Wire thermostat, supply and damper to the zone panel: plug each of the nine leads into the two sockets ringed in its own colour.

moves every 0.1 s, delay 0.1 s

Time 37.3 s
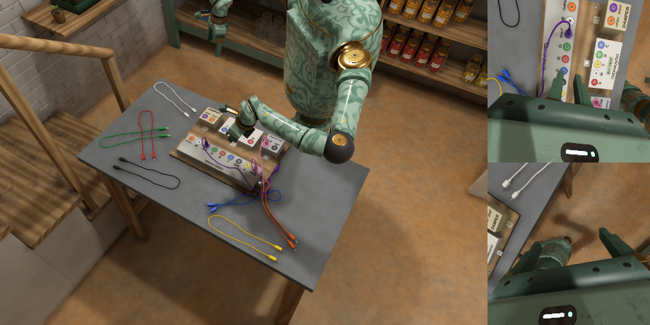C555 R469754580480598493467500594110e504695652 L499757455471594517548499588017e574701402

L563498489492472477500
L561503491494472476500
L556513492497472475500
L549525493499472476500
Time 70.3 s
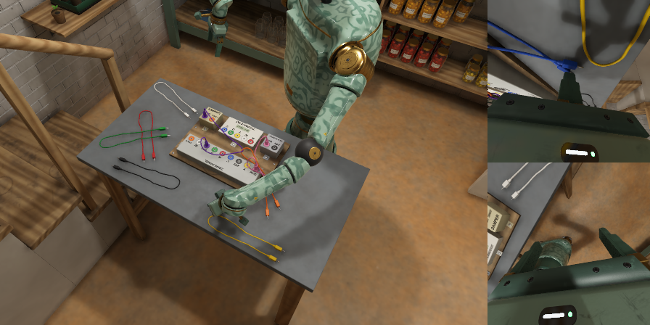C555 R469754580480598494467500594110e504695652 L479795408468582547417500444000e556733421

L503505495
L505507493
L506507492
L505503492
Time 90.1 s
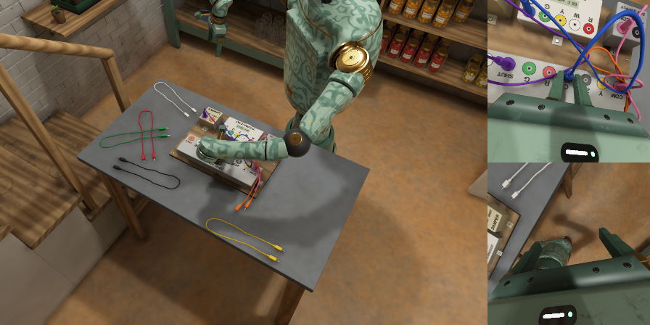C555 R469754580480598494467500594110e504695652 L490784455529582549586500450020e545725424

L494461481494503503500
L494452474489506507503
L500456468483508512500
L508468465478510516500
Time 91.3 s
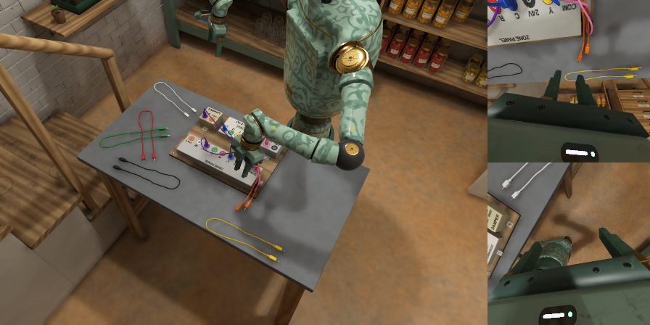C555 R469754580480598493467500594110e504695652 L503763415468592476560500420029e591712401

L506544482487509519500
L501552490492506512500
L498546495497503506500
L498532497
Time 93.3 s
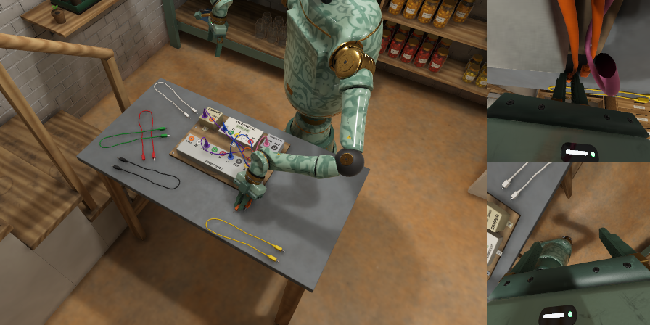C555 R469754580480598493467500594110e504695652 L498798405460582458572500430011e586729408

hold
L498498495499500500500
L495494491498500501500
L490487486497499502500
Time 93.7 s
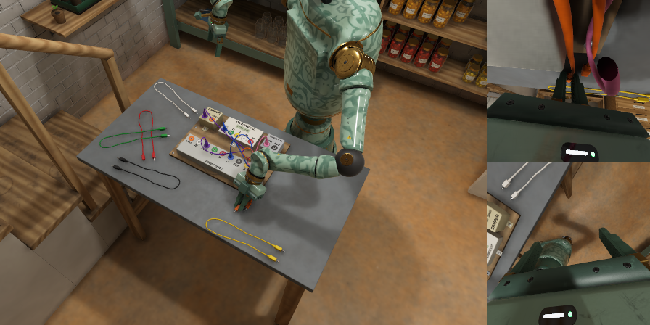C555 R469754580480598494467500594110e504695652 L498798403460581458572500431011e586729408

L487483482497499503500
L486484480497499504500
L485486478496498504500
L485488477497497503500
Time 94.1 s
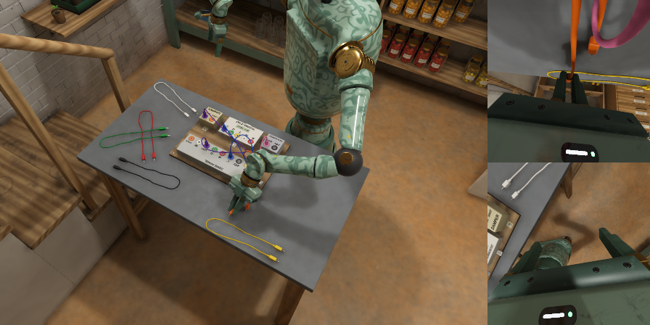C555 R469754580480598494467500594110e504695652 L493792396457577453573500432011e584727407

L485490476497497503500
L485492475496497503500
L485494474496497503500
L485496474497497503500
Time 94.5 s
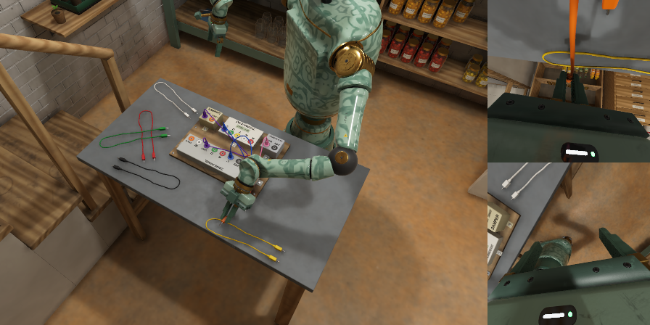C555 R469754580480598494467500594110e504695652 L486788386456573448576499435011e580727408

L486497475497498503500
L489497479497498502500
L493499485498499502500
L496499492498499501500
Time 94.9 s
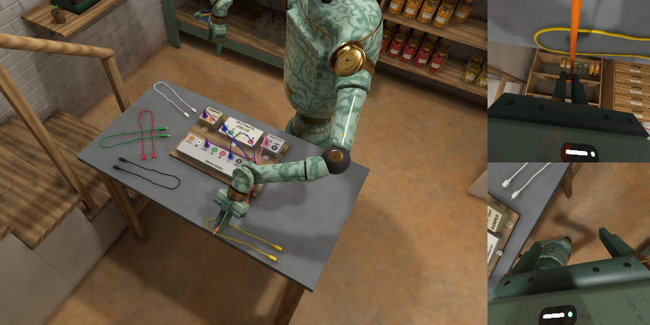C555 R469754580480598493467500594110e504695652 L481787376456570444578500438011e575728409

hold
L499500498
hold
hold
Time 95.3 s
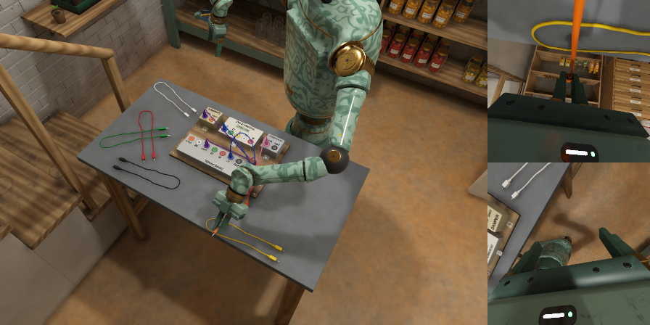C555 R469754580480598493467500594110e504695652 L481787376456569443579499438011e574728410

L497499494
L494497489499499501500
L491496483498498502500
L490495478497497502500
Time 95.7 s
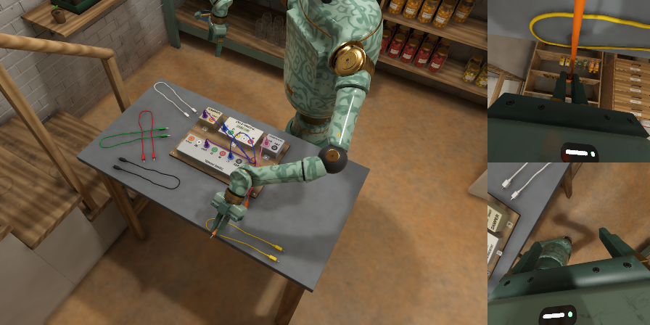C555 R470754580480598493467500594110e504695652 L479786373456569442579500439011e573728410

L488493475497497502500
L488491472496496503500
L488491470496496503500
L488490468496495503500
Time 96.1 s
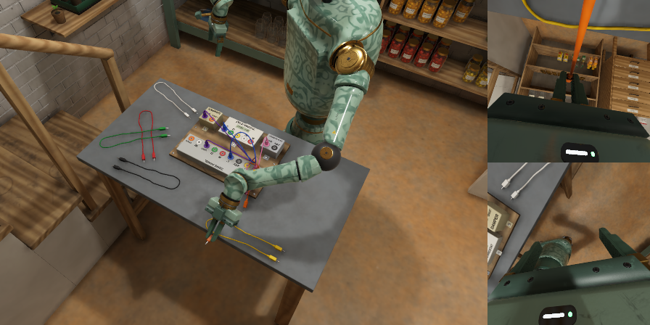C555 R470754581480598493467500594110e504695652 L475783365457566438582500443011e567728412

L500504501501500500500
L504507508501502499500
hold
hold
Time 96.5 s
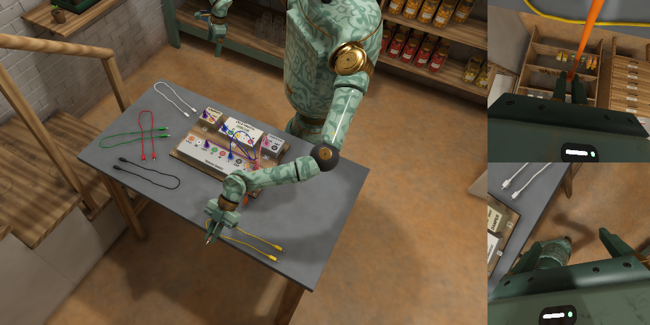C555 R469754580480598494467499594110e503695652 L475784365457567439582500443011e567728412

hold
hold
L504503505
L508505513
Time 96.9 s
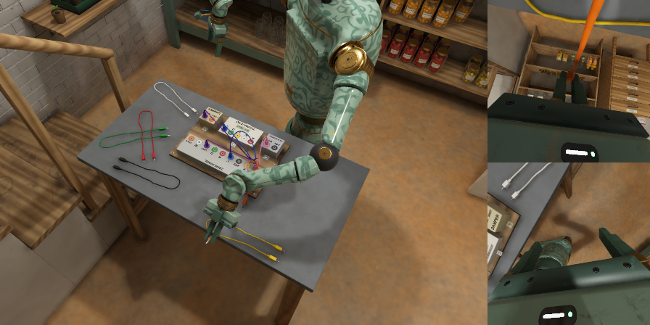C555 R469754580480598494467500594110e504695652 L475784366457567439582500443011e567728412

L511508521501501499500
L514510527502501498500
L516513530502500498500
L516515529502500498500
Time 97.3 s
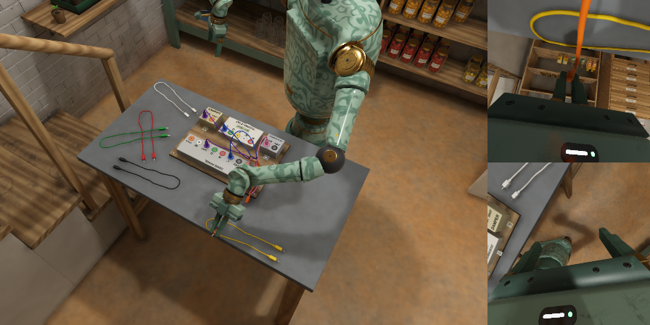C555 R469754580480598494467500594110e504695652 L480787375458568440582500442011e572729411

L513519525
L511522521501500499500
L507519514
L504512506501500500500
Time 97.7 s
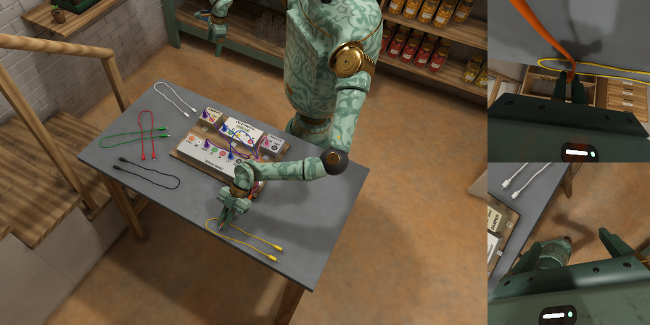C555 R469754580480598494467500594110e504695652 L485796385459570442582499442011e576733412

hold
hold
hold
L500500501500500500510
L500500501500500500509
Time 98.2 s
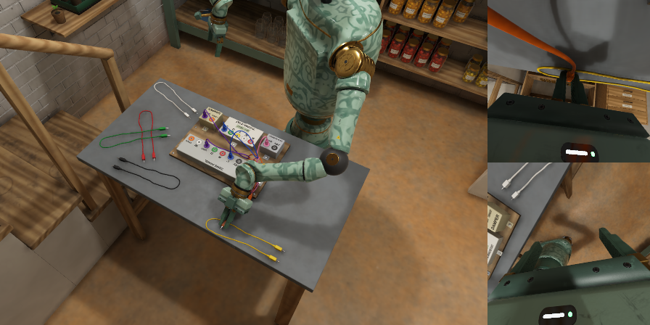C555 R469754580480598494467500594110e504695652 L485798386459570442582500442011e576734413

hold
hold
L501492500
L501480501501500499500
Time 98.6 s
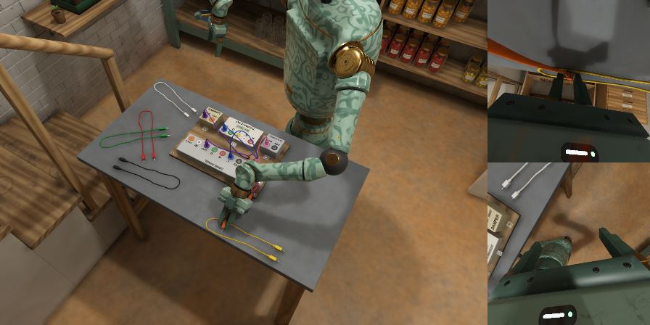C555 R469754580480598494467500594110e504695652 L485798386459571442582500442020e576734413

L507470507507498495500
L518465521516495489500
L530469535524494484500
L538479545527494482500
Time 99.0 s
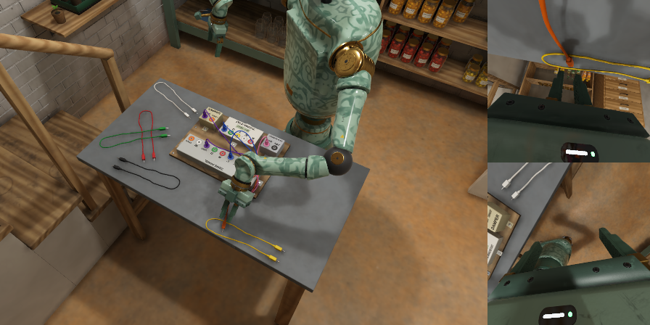C555 R469754580480598494467500594110e504695652 L490785392469582452584500446020e579727408

L541490547528494482503
L539498545529493483500
L530506535525494485500
L517512520517496490500
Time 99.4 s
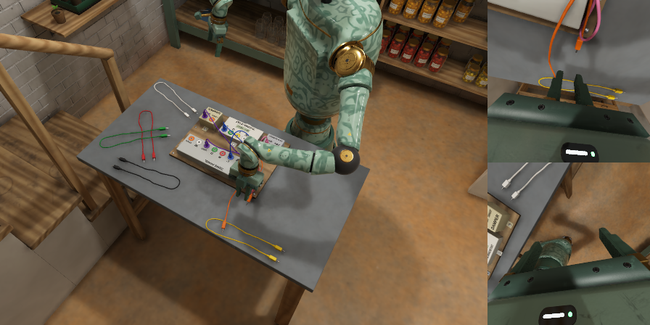C555 R469754580480598494467500594110e504695652 L504781409490598483588500452023e581723406

L507512508509498495500
L503507503
L501502501501500499500
hold
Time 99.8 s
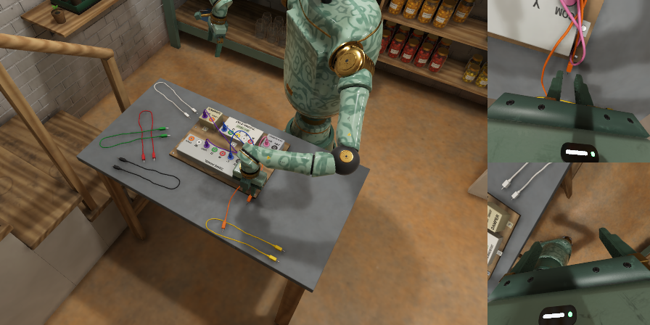C555 R469754580480598494467500594110e504695652 L509785414499600499590500456023e581724406

hold
L501508498
L501516497
L500523498
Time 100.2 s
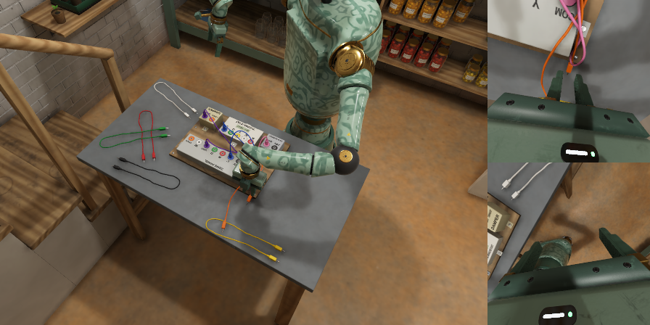C555 R469754580480598494467500594110e504695652 L509788414500600499589499455023e580725407

L500524498500501500500
L501522499
L500516499
L500511500
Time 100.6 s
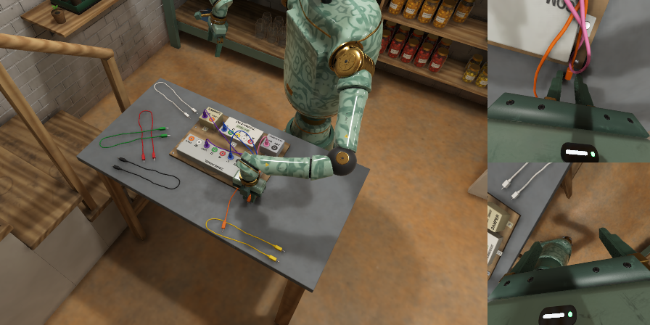C555 R469754580480598494467500594110e504695652 L509796413500600500589499455023e580728409

L500506500500500501477
hold
L501501500
hold
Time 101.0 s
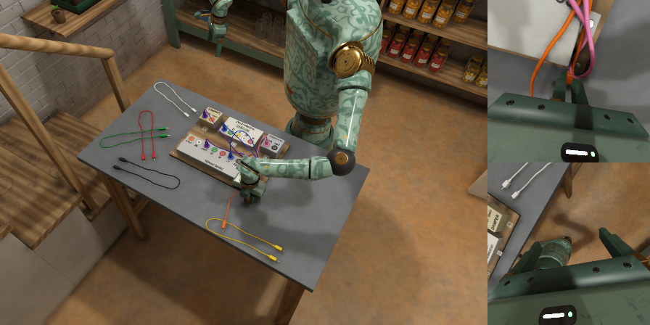C555 R469754580480598494467500594110e504695652 L509800413500600500589500455011e580730409

hold
hold
L499494498498502500500
L496485495497505501500
L491474493495507503500
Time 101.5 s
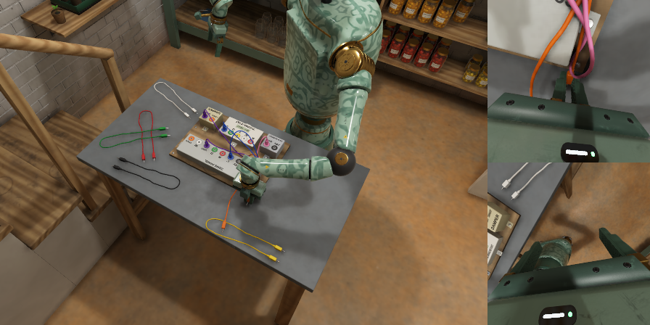C555 R469754580480598494467500594110e504695652 L508798412499600498588500453011e580729409

L490468492494509504500
L489464494493512504500
L488463498493514505500
L488463502494514505500
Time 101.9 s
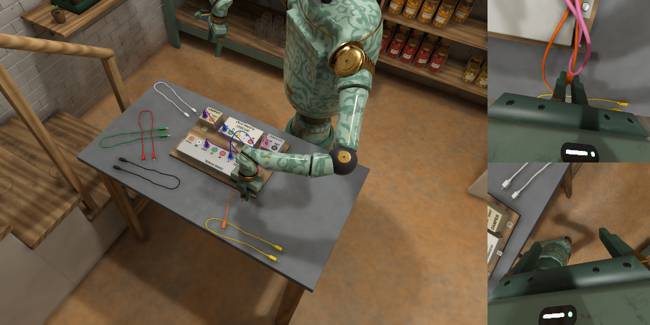C555 R469754580480598494467500594110e504695652 L504784410493599489580499440011e580724406

L488463504494514505500
L488465508495514506500
L488466512495515506500
L489467516496516506500
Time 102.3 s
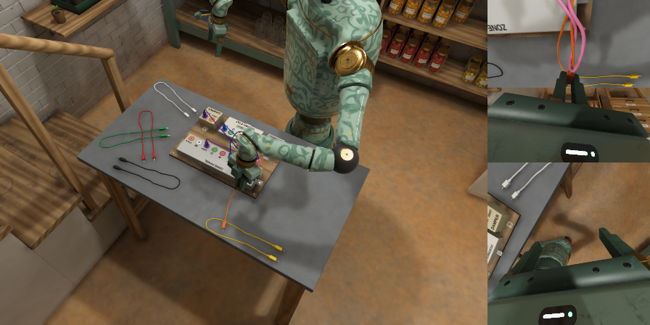C555 R469754580480598494467500594110e504695652 L499771411483597484568500427011e579720405

L489468519496516505500
L488471522497516505500
L488473525497516506500
L488473527497516506500
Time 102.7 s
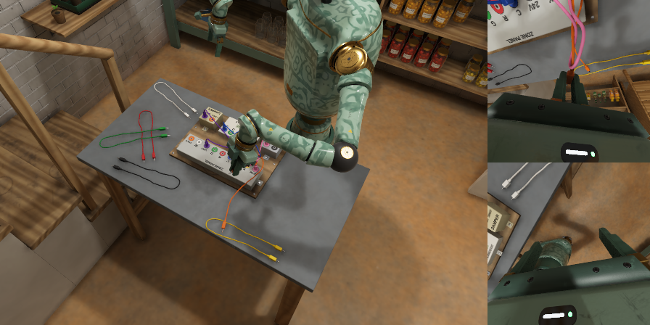C555 R469754580480598494467499594110e504695652 L494758419471594483549499413011e577717405

L489475527498516506500
L491480521499512504500
L494487514500508503500
L497493507
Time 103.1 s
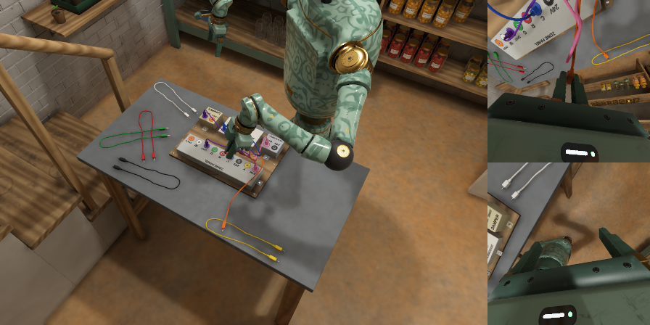C555 R469754580480598494467500594110e504695652 L489747430460591488528499404011e573716405

hold
L500499500500500500500
hold
hold
hold
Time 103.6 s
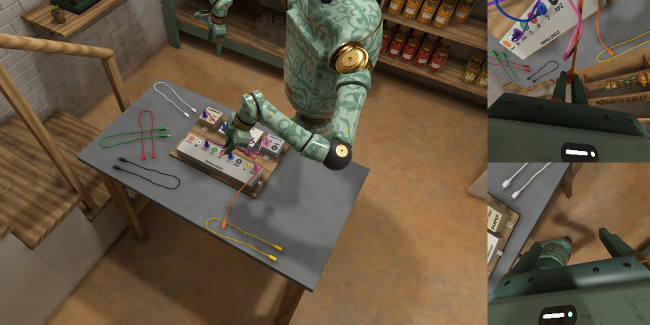C555 R469754580480598494467500594110e504695652 L489746431459591489526500403011e573716405

hold
L501500501
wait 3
L494499504500503500500
L488499508500505500500
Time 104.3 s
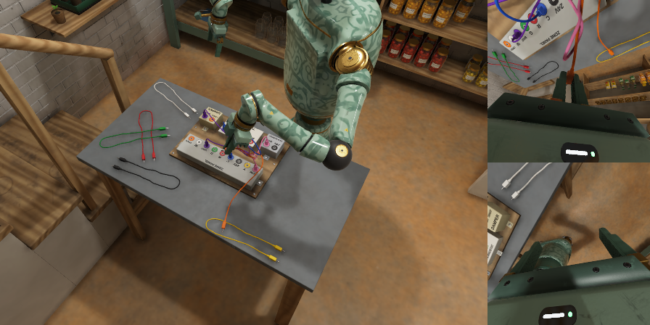C555 R469754580480598494467500594110e504695652 L489746432459591489525500403011e572717406

L480499513500507500500
L475500517500509500500
L472501518500511500500
L472503516500511501500
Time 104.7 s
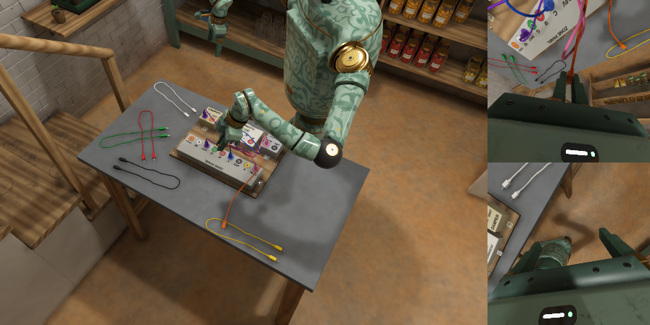C555 R469754580480598494467499594110e504695652 L481747436459591493516500401011e565718409

L472505515500509501500
L471507513500507500500
L471510511500505500500
L472512509499503501500
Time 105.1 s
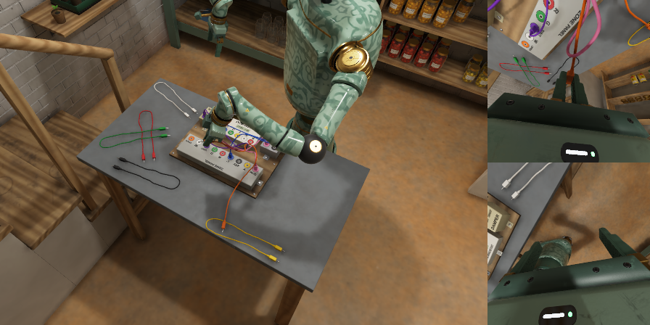C555 R469754580480598494467499594110e504695652 L467749443458591500501500400011e552721417

L472513508499503501500
L474513507500503501500
L480511505500502501500
L487508503
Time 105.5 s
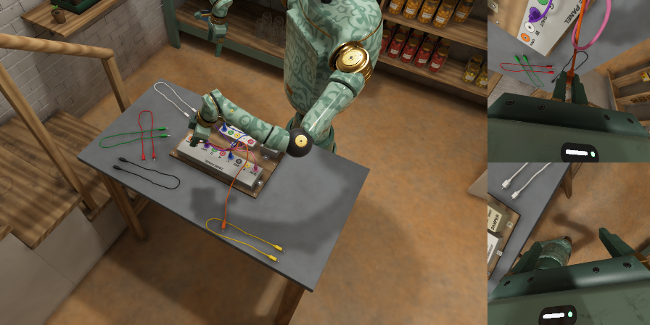C555 R469754580480598494467499594110e504695652 L456754446458591501497500400011e546723423

L494503501
L498500500
hold
hold
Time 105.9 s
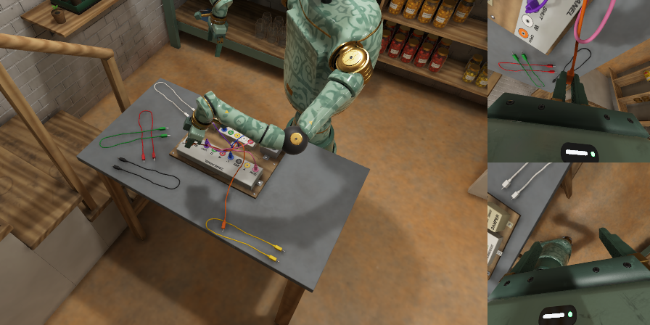C555 R469754580480598494467500594110e504695652 L453757447457590501496499400011e543724425

hold
L498505493500498500500
L495512485500496500500
L492519477500492500500
